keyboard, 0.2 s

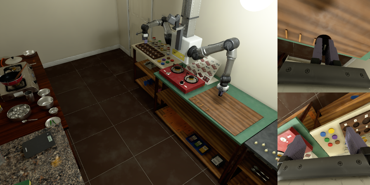R 69 1027 2330, 0 100 0, -25 0 97, 94. L 805 1202 1459, 0 100 0, 66 0 -75, 11. Base. Camera 2165, -1 63 78, 100 1 0

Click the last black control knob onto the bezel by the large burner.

L> x11 B 0 -22 -0.4
